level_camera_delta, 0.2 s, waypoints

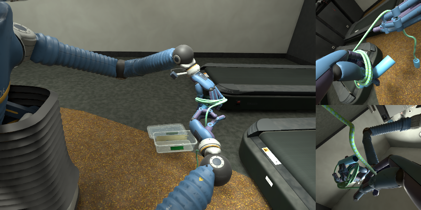R 212 372 636, 56 -22 80, -83 -12 55, 10, tips 15 5 143, 19 32 126, 5 28 113, -9 24 107. L 203 417 764, 6 100 -3, -87 7 48, 24, tips 17 -28 145, 26 -67 142, 7 -67 142, -9 -103 138. Camera 1001, 2 47 88, 100 -4 0

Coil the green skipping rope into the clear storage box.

R470510510501500500499t500500500i500500500m499499499r500500500 L540520480500500500486t503473497i497515495m499514495r499498499
